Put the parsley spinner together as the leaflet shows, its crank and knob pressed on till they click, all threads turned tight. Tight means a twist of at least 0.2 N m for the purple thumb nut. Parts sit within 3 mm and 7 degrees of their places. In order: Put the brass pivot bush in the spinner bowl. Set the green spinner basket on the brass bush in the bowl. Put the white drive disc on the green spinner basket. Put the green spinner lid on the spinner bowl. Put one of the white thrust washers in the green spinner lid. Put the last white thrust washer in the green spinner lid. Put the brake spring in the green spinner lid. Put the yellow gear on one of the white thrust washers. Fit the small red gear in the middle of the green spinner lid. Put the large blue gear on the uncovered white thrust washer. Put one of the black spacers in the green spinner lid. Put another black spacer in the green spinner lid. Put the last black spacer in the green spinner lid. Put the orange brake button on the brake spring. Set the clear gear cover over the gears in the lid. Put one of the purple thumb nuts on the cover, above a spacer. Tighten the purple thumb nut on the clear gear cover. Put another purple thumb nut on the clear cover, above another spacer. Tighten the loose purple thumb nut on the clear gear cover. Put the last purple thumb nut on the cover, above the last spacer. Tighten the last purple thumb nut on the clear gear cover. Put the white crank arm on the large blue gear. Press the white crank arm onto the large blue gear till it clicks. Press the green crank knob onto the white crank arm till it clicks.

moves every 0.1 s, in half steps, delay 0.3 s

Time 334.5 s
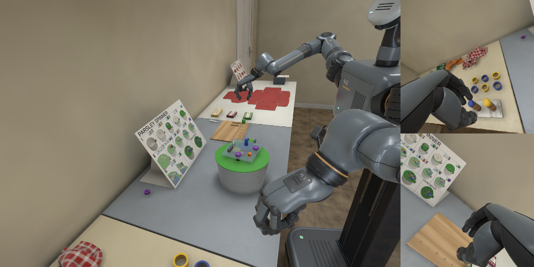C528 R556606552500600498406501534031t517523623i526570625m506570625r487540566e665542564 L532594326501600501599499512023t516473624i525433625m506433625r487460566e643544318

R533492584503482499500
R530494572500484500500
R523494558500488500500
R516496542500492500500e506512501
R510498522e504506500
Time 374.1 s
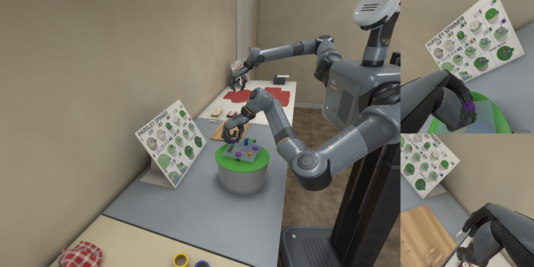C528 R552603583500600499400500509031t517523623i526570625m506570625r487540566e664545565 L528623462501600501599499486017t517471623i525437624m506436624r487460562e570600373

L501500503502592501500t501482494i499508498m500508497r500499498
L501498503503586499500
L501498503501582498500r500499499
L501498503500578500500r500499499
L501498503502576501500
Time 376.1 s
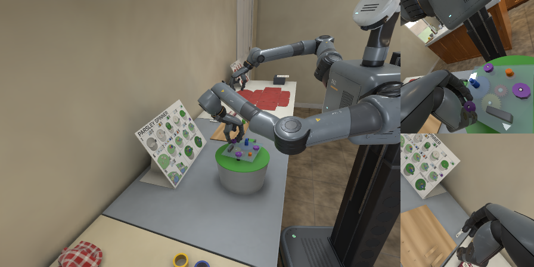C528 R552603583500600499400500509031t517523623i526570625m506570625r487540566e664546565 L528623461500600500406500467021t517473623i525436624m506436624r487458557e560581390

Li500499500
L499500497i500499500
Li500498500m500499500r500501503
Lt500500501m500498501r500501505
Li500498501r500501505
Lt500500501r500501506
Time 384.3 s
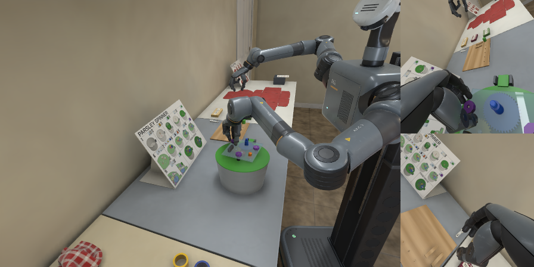C528 R552603583500600499400500509031t517523623i526570625m506570625r487540566e664546565 L528623462502600499529499404030t517477623i526430625m506430625r487460567e569585358

L498500499499400502500
L498500499497396501500
L497500501497394501500
L499500502497400501500
L500500500497408501500
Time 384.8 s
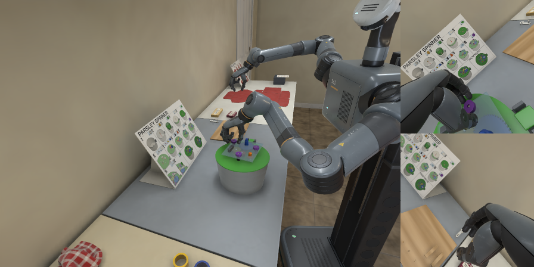C528 R552603583500600499400500509031t517523623i526570625m506570625r487540566e664546565 L528623461502600501592499461030t517477623i526430625m506430625r487460567e570592362

L501500498497428501500e491502566
L501498498497452501500e478464534
L501500498497476501500e478456510
hold
hold
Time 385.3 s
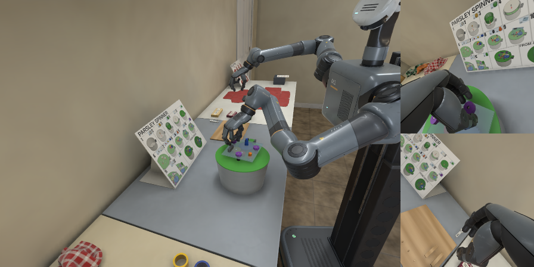C528 R552603584500600499400500509031t517523623i526570625m506570625r487540566e664545565 L528623462501600502592498539030t517477624i526430625m506430625r487460567e567598382

Lt500497500i500503500m500504500
Lt500495500i500505500m500506500
Lt500495500m500506500
Lt500501500i500505500m500505500
Lt501496499i500501500m500502499
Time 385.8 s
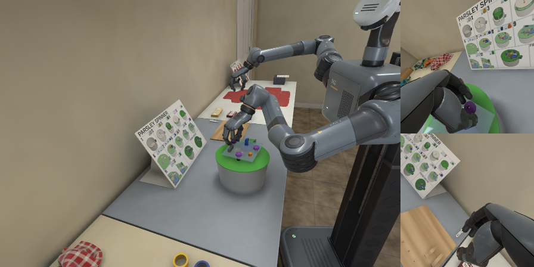C528 R552603583500600499400500509031t517523623i526570625m506570625r487540566e664545565 L528623461500600501589499545027t517476624i525432625m506432625r487460567e564592384

Lt501489497i500503498m500504497r500500498
L500500500500504500500t502485496i500505498m500504497r500500497
L500498500500526500500t501489498i500504499r500500497e491468470
L500498500500552500500t502489497i500505499r500500497
L498498499500576500500t501488497i499507498m500504499r500500497e503468427
L500498500501594498500t501486496i499508498m500505498r500500497
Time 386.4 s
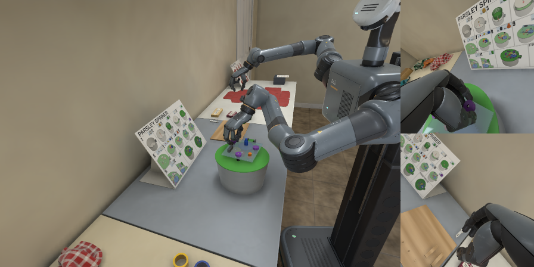C528 R552603583500600499400500509031t517523623i526570625m506570625r487540566e664545565 L528623461500600501590499544018t516471623i525436624m506438623r487460565e564592383

L499498502501602498500t502484495m500506498r500500497e524488416
L501498503503602499500i499509497r500500497
L501498503502596501500t502481494i499511497m500508497
L501498503502592501500r500499498
L501498503503582499500
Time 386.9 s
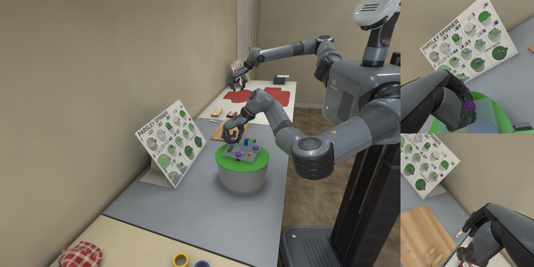C528 R552603583500600499400500509031t517523623i526570625m506570625r487540566e664546565 L528623461502600500596498474017t517471623i525436624m506438623r487460560e566584365

L502498501503574499500
L502498501500568500500r500498499
L502498501500566500500
L502498501500566500500
L502498501500566500500
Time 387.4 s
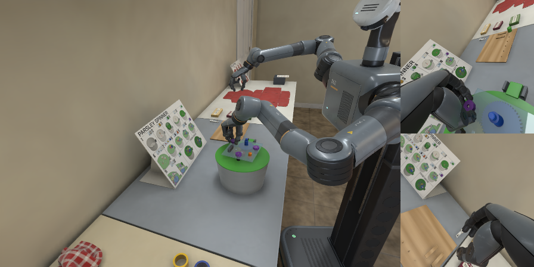C528 R552603583500600499400500509031t517523623i526570625m506570625r487540566e664546565 L528623461502600500546499411016t517471623i525437624m506439623r487459557e569579355

L502498501500572500500
L504498502500578500500
L502498501500588500500
R500500500 L503498499498596499500
R502500501 L503498499498600499500e476482594
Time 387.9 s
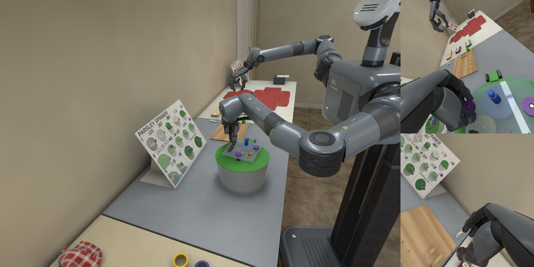C528 R552603583500600499400500509031t517523623i526570625m506570625r487540566e664546565 L528623461501600499484499401016t517471623i525437624m506439623r486457556e565577362

L503498499498600499500e481472599
L503498497497586501500
R501498498 L503498497499568502500t501485496i499508498m500505498
R501498498 L502498496497538501500t500495499i500503499m500502499
Lt500501500i500499500m500499500
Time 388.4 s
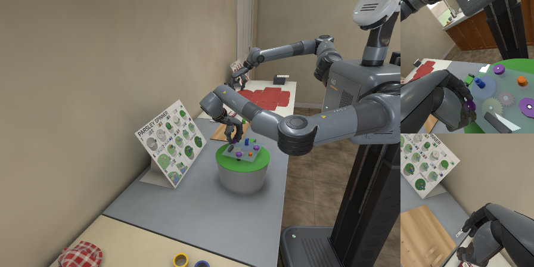C528 R552603583500600499400500509031t517523623i526570625m506570625r487540566e664545565 L528623461501600499414500449016t517471623i525437624m506439623r486457556e559575384

Li500498500m500499500
Lt500501500i500498500m500498500
L501500498t500501500i500497500m500497500
L501500498500500500500t500503500i500496500m500496500
R502500501 L500500500t501503499
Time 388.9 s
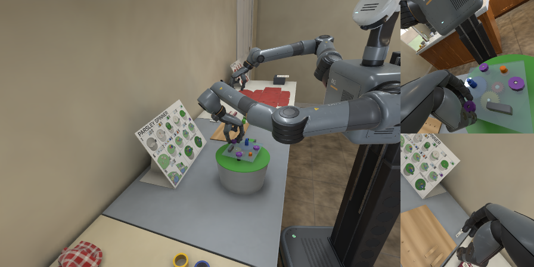C528 R552603583500600499400500509031t517523623i526570625m506570625r487540566e664545565 L528623461500600499402500479020t516473623i525436625m506438624r486457556e558573393

Lm500498500
Lt500501500i500499500m500497500r500501505
Lt500500501i500499500r500503506
Lm500498501r500502507
Lm500499501r500501505
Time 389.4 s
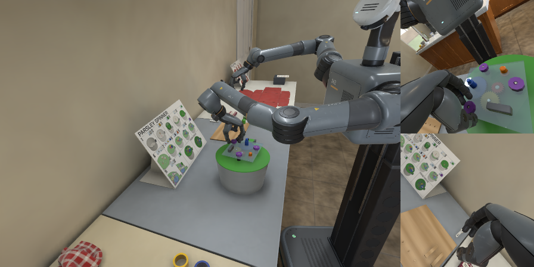C528 R552603584500600499400500509031t517523623i526570625m506570625r487540566e664545565 L528623461500600499402500479028t517477623i526431625m506434624r486457556e558573393

Lr500500504
Lm500499500
L500500500500496500500
L500500500500472500500e499498471
L501500498502446501500
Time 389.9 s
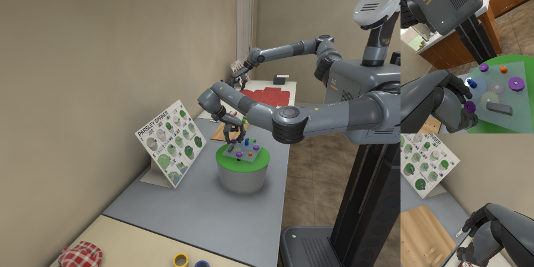C528 R552603584500600499400500509031t517523623i526570625m506570625r487540566e664545565 L528623461500600498402500479030t517477624i526430625m506431625r487460565e558573393

L501500498502420501500
L501500498500402500500e514506403
L501500498500394500500
L502498501503396499500
L501498503503404499500
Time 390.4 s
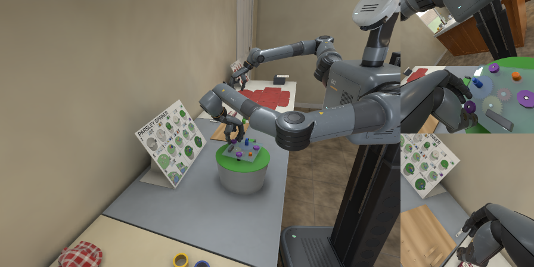C528 R552603584500600499400500509031t517523623i526570625m506570625r487540566e664546565 L528623462500600498416499445030t517477624i526430625m506430625r487460566e559575382

L500500500502412501500
L500502500502420501500
L500500500502426501500
L500500500502428501500
L500500500502426501500
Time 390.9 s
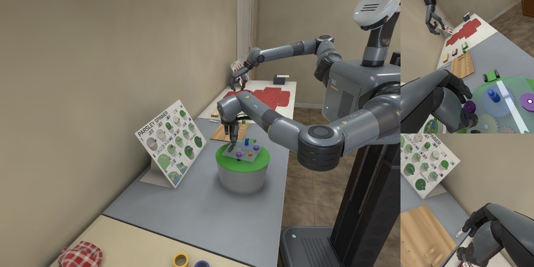C528 R552603583500600499400500509031t517523623i526570625m506570625r487540566e664546565 L528623461502600498486499401030t517477624i526430625m506430625r487460566e565573360

L499500502500422500500
L499500502500416500500
L500502500499408502500e487524534
L498502499499400502500
R500500500 L498500499499396502500
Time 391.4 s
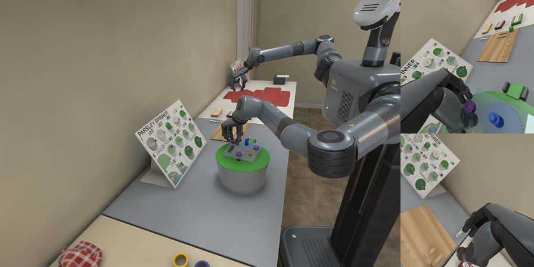C528 R552603583500600499400500509031t517523623i526570625m506570625r487540566e664546565 L528623461502600500560499420030t517477624i526430625m506430625r487460566e568574355

L500502500498394499500e474520585
L500500500497410501500
L500498500497430501500
L501498498497460501500
hold
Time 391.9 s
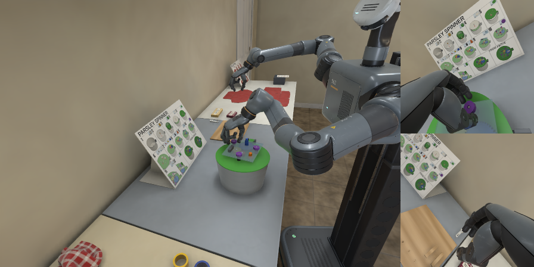C528 R552603583500600499400500509031t517523623i526570625m506570625r487540566e664545565 L528623461502600502600498501030t517477624i526430625m506430625r487460566e563581369

hold
R499498497 Lt500496500i500503500m500503500
R500500500 Lt500494500i500505500m500505500
Lt500499500m500505500
Li500505500m500505500
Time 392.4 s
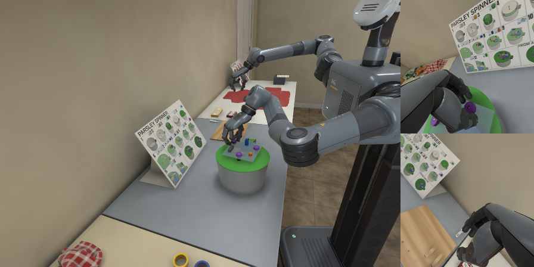C528 R552603583500600499400500509031t517523623i526570625m506570625r487540566e664545565 L528623461500600502594499533030t517477624i526430625m506430625r487460566e562583378

Lt500496499i500501500m500501500
Lt501488498i500503499m500503499r500500498
Lt502480495i499507498m500506497r500500497
Lt502478493i499510497m500508496
L500500500500504500500r500500497
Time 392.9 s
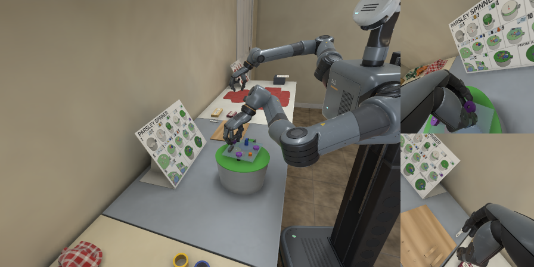C528 R552603584500600499400500509031t517523623i526570625m506570625r487540566e664545565 L528623461500600501594499533022t517475624i525436625m506436625r487460566e562583378

L500500500501524498500i499511497m500508497r500500497
L497500501501550498500
L499500502500576500500t503483495r500500497e512478433
L500500500500592500500t503484495i499509497m500506498
L502500501501600498500t503482495i499510497r500499497
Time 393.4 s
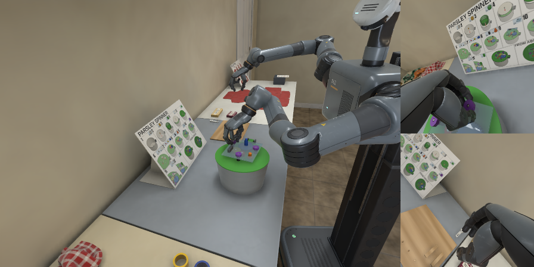C528 R552603584500600499400500509031t517523623i526570625m506570625r487540566e664545565 L528623461501600501597499526017t516470623i525436625m506437624r487460562e562583376

L501500503503598499500t502480493i499511496m500507497e523476438
L501500503502594501500t502480494
L504500502502588501500t502481494r500499499
L504500502503578499500t503480494
L501498503501572498500
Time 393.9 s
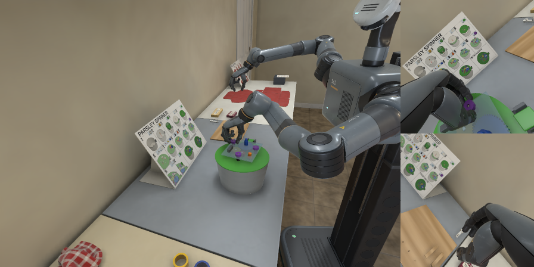C528 R552603583500600499400500509031t517523623i526570625m506570625r487540566e664545565 L528623461502600500585498447017t517470623i525436624m506438624r487459558e567577359

L501498503500568500500
L502500501500566500500
L502500501500568500500
L504500502500572500500
L504498502500580500500
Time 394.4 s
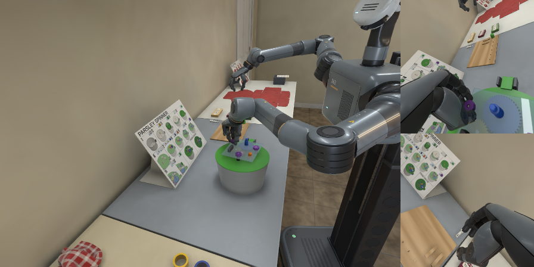C528 R552603583500600499400500509031t517523623i526570625m506570625r487540566e664545565 L528623461502600499533499406017t517470623i525436624m506438623r487458557e567571355

L504500502500588500500
L504500500498592499500
L504500500498598499500
L503500499498600499500e480490600
L503500499498598499500
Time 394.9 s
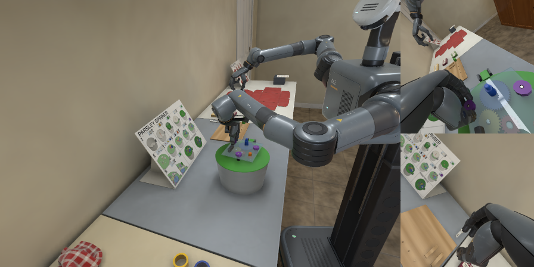C528 R552603583500600499400500509031t517523623i526570625m506570625r487540566e664545565 L528623461500600499457500410016t517470623i525436624m506438623r487458557e562573367

R501498498 L503500497497586501500t502481494i499510497m500506498r500499499
L503500497497566501500t502485496i499508498m500504499r500499500
L503500497497538501500t500495499i500503500m500501500r500500501
Lt500501500i500499500m500499500r500501501
Lm500498500r500501500
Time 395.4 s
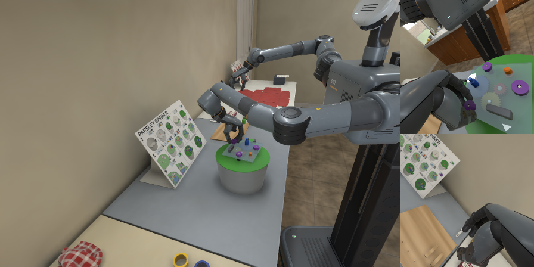C528 R552603584500600499400500509031t517523623i526570625m506570625r487540566e664545565 L528623461500600500403500475016t517470624i525436624m506438623r486458557e558572391

L502500496t500501500i500498500m500498500
Lt500501500i500497500m500497500
Lt500503499i500495500m500495500r500500501
R502500501 Lt500503499m500495500r500501505
L500500500500500500500r500502506
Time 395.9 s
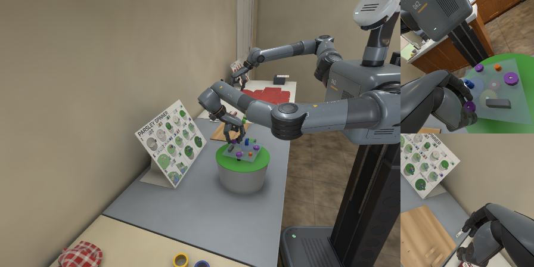C528 R552603583500600499400500509031t517523623i526570625m506570625r487540566e664545565 L529623461500600499400500492022t516474624i525435624m506437624r487458557e558572396

Lt500501500r500502506
Lr500500505
Lm500499500
hold
Lr500500501
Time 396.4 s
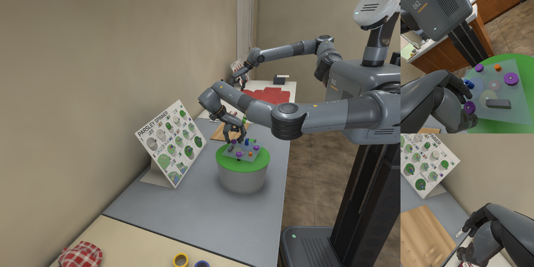C528 R552603583500600499400500509031t517523623i526570625m506570625r487540566e664545565 L529623461500600499400500492030t516477623i526430624m506431624r487460563e558572396

hold
L501500498500496500500
L500500500500474500500
L498500499500450500500e498498455
L499500497500424500500
L501498498500406500500
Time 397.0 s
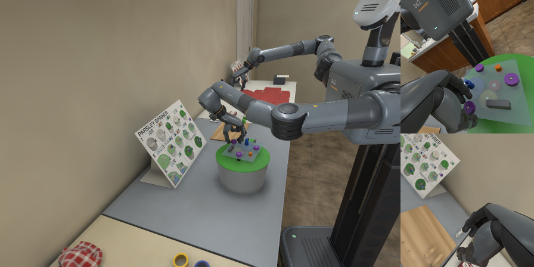C528 R552603583500600499400500509031t517523623i526570625m506570625r487540566e664545565 L529623461500600499400500491031t516477623i526430624m506430624r487460566e558572395

L500498500502400501500
L499498502502400501500e520496404
L501500503503404499500
L502500501503410499500
L500500500502418501500
